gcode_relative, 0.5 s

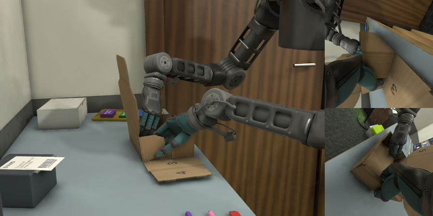R 496 -62 30, 39 -13 -91, -22 95 -23, 13, tips 16 35 123, 21 62 124, 4 64 124, -12 63 121. L 440 134 22, 70 24 -67, -31 95 1, 0, tips 15 -41 123, 24 -53 124, 4 -53 124, -12 -53 122. Base. Camera 366 1053 349, 6 -97 -21, -100 -6 -2

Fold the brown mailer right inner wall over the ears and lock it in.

T1 G91 G1 X-0.5 Y-1.7 Z-0.3 A11.0 B-3.2 C4.0 S0.0
T1 M100 (thumb) 0.2 8.1 -2.6
T1 M100 (index) -0.8 -4.5 -0.7
T1 M100 (middle) 0.0 -4.3 0.0
T1 M100 (ring) 0.0 -1.9 0.0
